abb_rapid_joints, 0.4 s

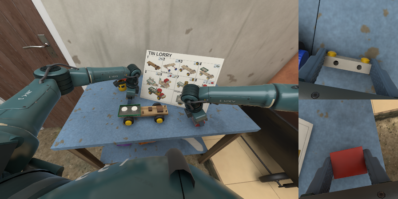R joints 93 25 -110 103 -107 96 150, 454 -165 40, 17 -46 -87, -94 -34 0, 49. L joints 84 34 -98 77 -99 90 152, 529 245 16, -7 23 -97, 95 31 1, 71. Torso joints 296. Base. Head 13 44. Camera 110 18 468, 70 16 -69, 22 -98 0
T_ROB_R: MoveAbsJ [92.7,25.2,-109.6,102.9,-107.0,96.3,149.6], vmax, fine, tool0;
T_ROB_R: g_MoveTo 49.1;
T_ROB_L: MoveAbsJ [84.1,33.7,-97.9,76.8,-99.2,90.2,152.2], vmax, fine, tool0;
T_ROB_L: g_MoveTo 71.2;
Set_torso [296.0];
Set_base [0.0,0.0,0.0];
Set_head [12.7,44.0];

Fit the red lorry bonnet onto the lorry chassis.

T_ROB_R: MoveAbsJ [101.8,30.6,-106.8,113.7,-107.9,93.9,127.8], vmax, fine, tool0;
T_ROB_R: g_MoveTo 37.5;
T_ROB_L: g_MoveTo 59.5;
Set_head [12.6,44.0];
